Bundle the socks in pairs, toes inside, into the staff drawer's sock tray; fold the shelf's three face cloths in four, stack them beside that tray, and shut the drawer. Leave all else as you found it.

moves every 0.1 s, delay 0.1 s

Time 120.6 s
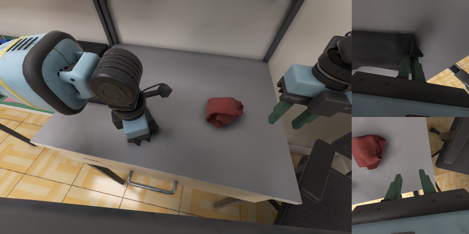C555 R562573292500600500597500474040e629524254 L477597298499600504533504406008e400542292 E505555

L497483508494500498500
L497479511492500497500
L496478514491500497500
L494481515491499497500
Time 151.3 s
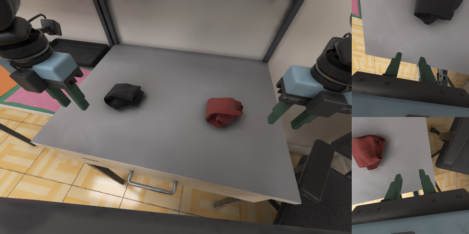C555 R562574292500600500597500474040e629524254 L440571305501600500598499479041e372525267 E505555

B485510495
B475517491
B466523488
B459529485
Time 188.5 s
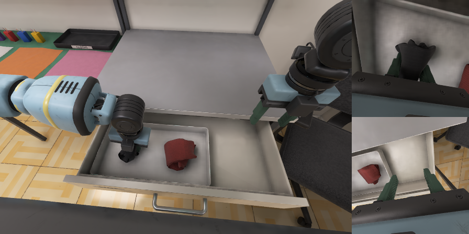C555 R559581298500600500600500492060e626528260 L462626300479598502597521492036e400549291 E505555

hold
hold
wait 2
L500499500500501500512
L500498500500501500524
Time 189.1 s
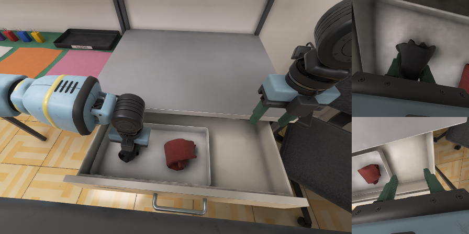C555 R559581298500600500600500492060e626528260 L462625299479598501597521492036e400549291 E505555

L500498500
L500498500500500499520
L500498500
L500498500501500500513
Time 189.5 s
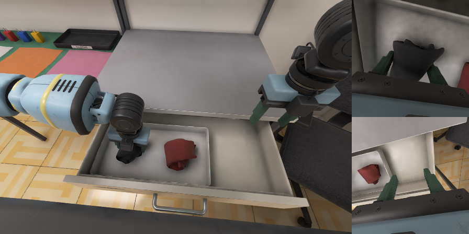C555 R559581298500600500600500492060e626528260 L462624299480598502598520491073e400548291 E505555

L500497501
hold
L500499500
hold
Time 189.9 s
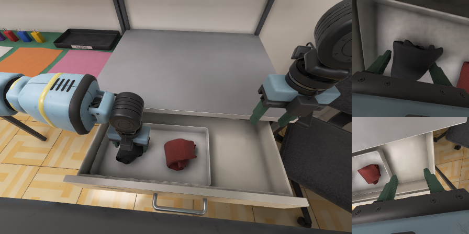C555 R559581298500600500600500492060e626528260 L462623299480598502597521491086e399548291 E505555

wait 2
L503492500
L506483500
L508474499
L508468499499499501500
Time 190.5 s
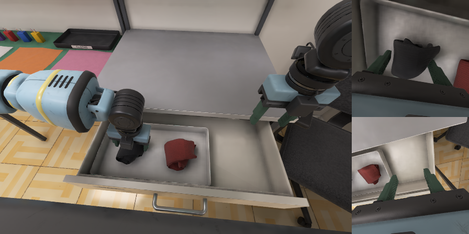C555 R559581298500600500600500492060e626528259 L463620299480598502598520491086e400546292 E505555

L506464500e502480502
L503463500499500499494e498478499
L499463501499500497500e491480495
L495464503499500495492e485482491
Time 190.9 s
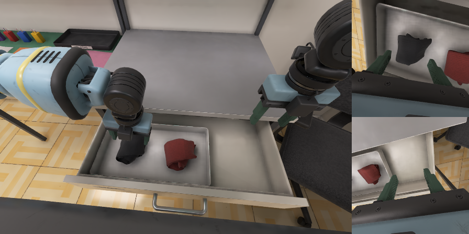C555 R559581298500600500600500492060e626528259 L466605299480598501598520492082e401538292 E505555

L489466505499500494500
L484467506500500494494
L478468509500500494500
L473469511499500494495
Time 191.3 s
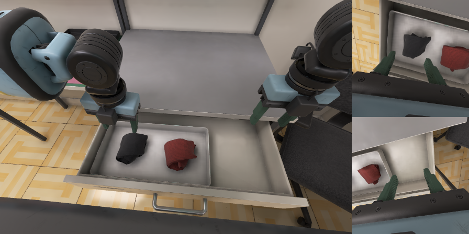C555 R559581298500600500600500492060e626528260 L462590301488599501599512491068e392532287 E505555

L470472511499499494500
L470476510499499495500
L474482509499500496500
L480487507500500497500
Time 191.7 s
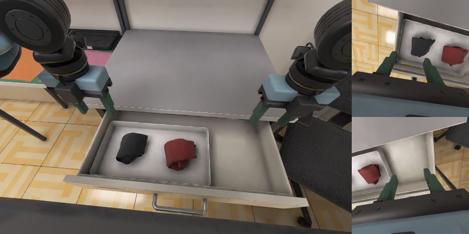C555 R559581298500600500600500492060e626528260 L449577305497600500600503492063e380530277 E505555

L489493504
L496498501500500500497
hold
hold
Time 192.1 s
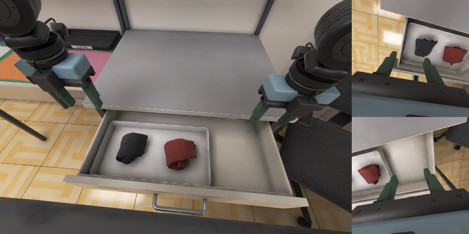C555 R559581298500600500600500492060e626528260 L444574307500600500600500492060e376530272 E505555

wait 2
E499492
E495468
E490436
E485409
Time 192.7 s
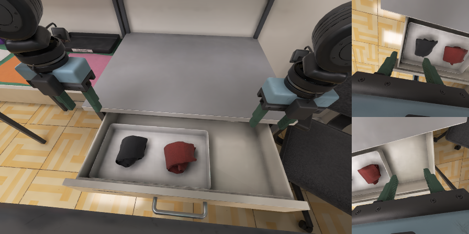C553 R558582297500600500600500493060e626529260 L443575306500600500600500492060e375531271 E505553

E484400
E486413
E491443
hold
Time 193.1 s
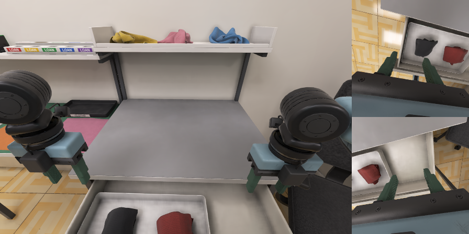C531 R554591298500600500600500499060e624538265 L439584300500600500600500499060e373540261 E501531

hold
hold
hold
hold
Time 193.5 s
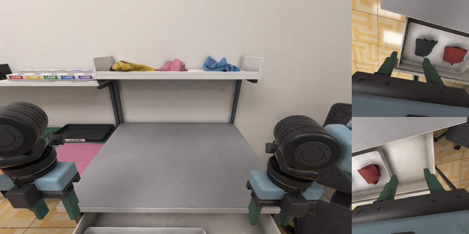C525 R553593299500600500600500501060e623540267 L438586299500600500600500500060e373542258 E500525

hold
B501500500
B509500500
L500500501 B524500500
B540500500
B550500499
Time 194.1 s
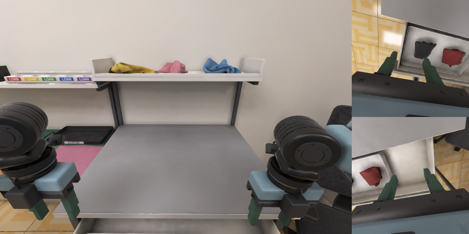C524 R553593299500600500600500501060e623541266 L437586299500600500600500500060e373542257 E500525

B554500499
B550500499
B540500500
B525500500
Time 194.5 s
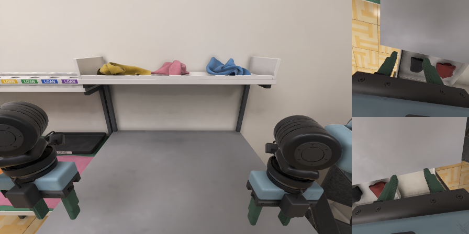C525 R553594299500600499600500501060e623540264 L438586299500600499600500500060e373542256 E500525

hold
hold
hold
hold
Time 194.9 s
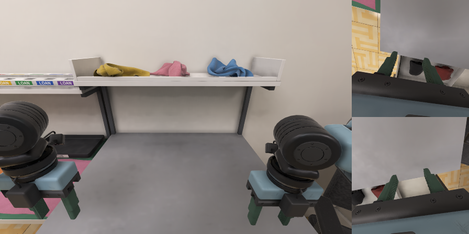C525 R553593299500600500600500501060e623541267 L438586299500600500600500500060e373542259 E500525

hold
hold
hold
L500492504502500500500
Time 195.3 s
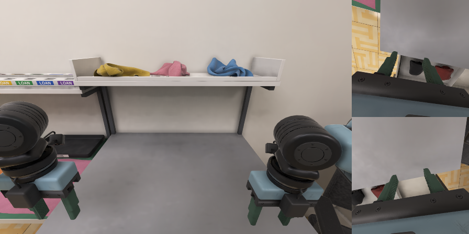C525 R553593299500600500600500501060e623540267 L438586299500600500600500500060e373542259 E500525

L500484509504500500500
L500475514506500500500
L500469517508500500500
L501464521510500500500
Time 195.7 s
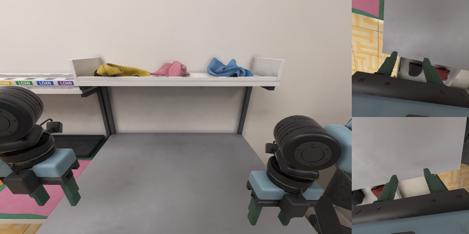C525 R553593299500600500600500501060e623540267 L437578303500600506600500500060e373540259 E500525

L502462523511500500500
L502461524511500500500e510482505
L502460525511500500500e510480504
L503460526511500500500
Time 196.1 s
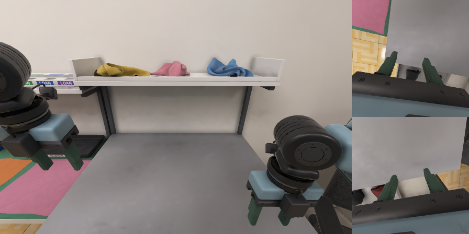C525 R553593299500600500600500501060e623540267 L438561313500598522600500500060e376533261 E500525

L503461526511500500500
L503462526511500500500
L504462527511500500500
L504462527510500500500
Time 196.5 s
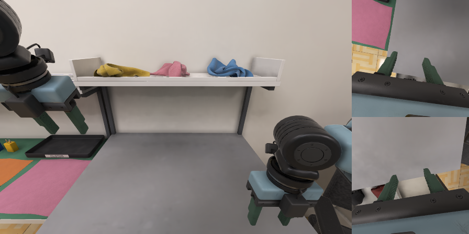C525 R553594299500600500600500501060e623540267 L439544324500593537600500500060e381527263 E500525

L504463528510500500497e515483505
L505463529510500500500
L505463529510500500500
L506464529510500500500
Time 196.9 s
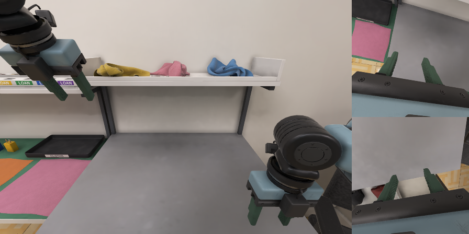C525 R553593299500600500600500501060e623540267 L441528336500587550600500500057e388520266 E500525

L507465530510500500496
L508464531510500500500
L508465531510500500500e525484506
L508468529509500500500e525487506
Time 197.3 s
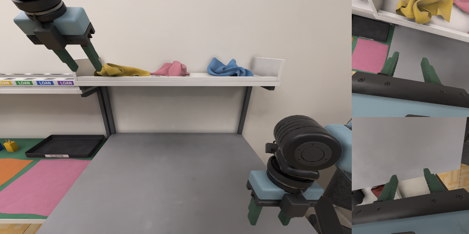C525 R553593299500600500600500501060e623540267 L444512349500579561600500500053e398514270 E500525

L507471526509500500500e524493509
L506477522507500500500e521496508
L504484517505500500497
L502492509
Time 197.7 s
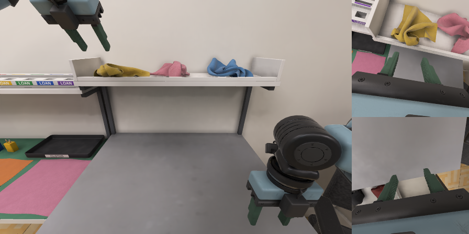C525 R553594299500600500600500501060e623541267 L447501360500572569600500500053e408510273 E500525

L501497502
hold
hold
hold
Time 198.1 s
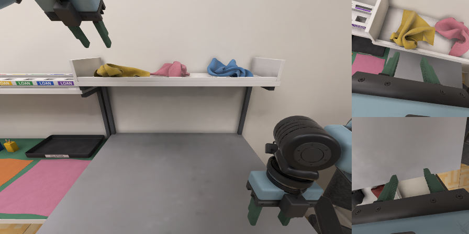C525 R553594299500600500600500501060e623541267 L447500361500571570600500500050e411509274 E500525

hold
L508503506502500500500
L516506513504501500496
L524510520506503500500
L528512525508504500497
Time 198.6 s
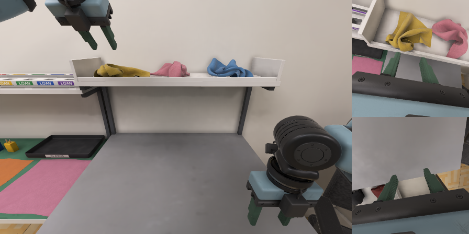C525 R553594299500600500600500501060e623540267 L452501365501568573600500499046e412510275 E500525

L530516530509504500500
L530519534509504499497
L526522535509504499500
L521523535507503500500
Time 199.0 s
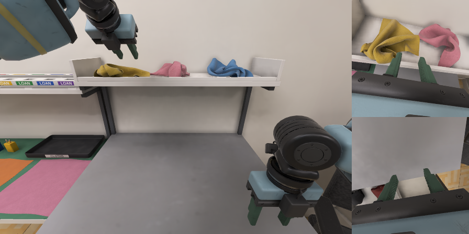C525 R553594299500600500600500501060e623540267 L464509378506559581600500493040e419516281 E500525

L516524533504502500500
L512524530502501500497
L507520524
L504515518
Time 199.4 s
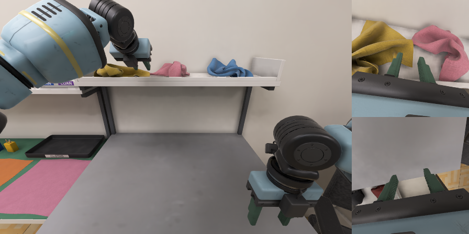C525 R553594299500600500600500501060e623540267 L471519392508554584600500490037e429522285 E500525

L502508510
L501503503
hold
hold
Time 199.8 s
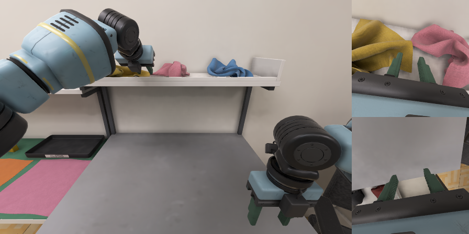C525 R553594299500600500600500501060e623540267 L472522395508554584600500490037e435524287 E500525

hold
L499501502
L499502504
L499503505
L499504504500501499500
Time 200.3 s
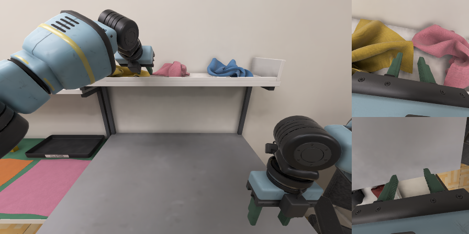C525 R553594299500600500600500501060e623540267 L471522396508554584600500490037e435524287 E500525

L499505503
L499505503
L500505501
L500505500
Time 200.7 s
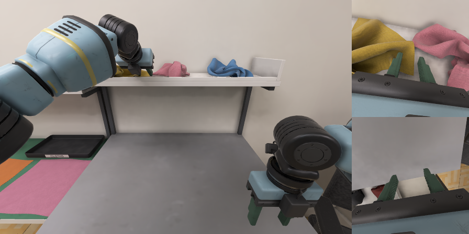C525 R553594299500600500600500501060e623541267 L471524397509554584599500490037e436526287 E500525

L499506500
L499507500e496500501
L500500500e503498500
hold
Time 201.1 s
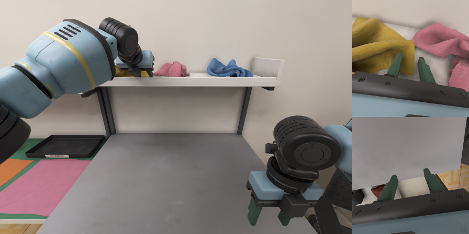C525 R553594299500600500600500501060e623541267 L471525397509553584599500489037e434526288 E500525

hold
hold
hold
hold
L499501500499500500492
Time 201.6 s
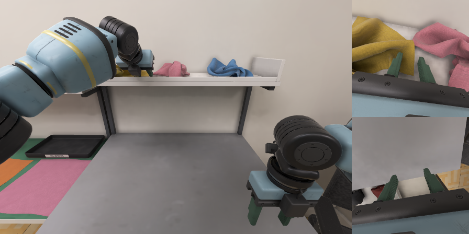C525 R553593299500600500600500501060e623540267 L471525397509554584599500490037e435526287 E500525

L498501500499500500485
L498501500500500500500
L498501500500500500490
L498501500500500500490
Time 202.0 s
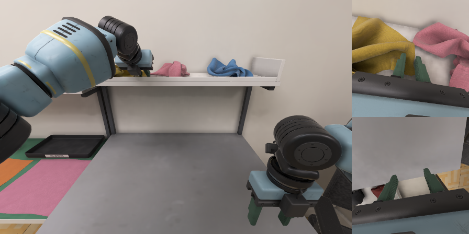C525 R553594299500600500600500501060e623540267 L470525397509554584599500490015e435526287 E500525

L498501500500500500496
hold
L498501501500500500495
L498501501
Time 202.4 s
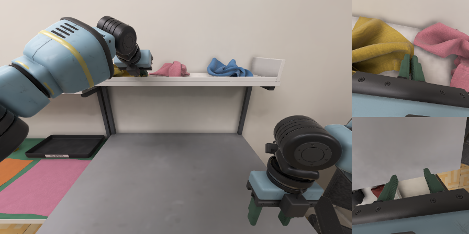C525 R553593299500600500600500501060e623540267 L470525397509554584599500489003e434526287 E500525

L497501500
L498501500
hold
hold
